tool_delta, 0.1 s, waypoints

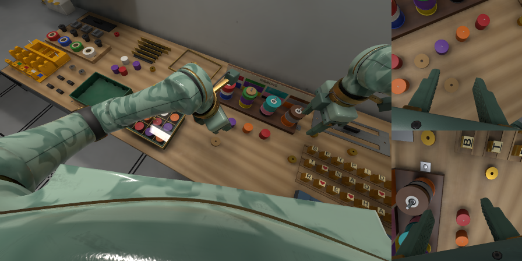R 357 425 236, -1 100 -1, -13 -1 -99, 65. L 82 407 232, 46 87 19, 38 0 -93, 47. Base. Camera 569, 0 90 43, 100 0 0

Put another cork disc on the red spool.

R500499500500500499500 L500499500 B491458571
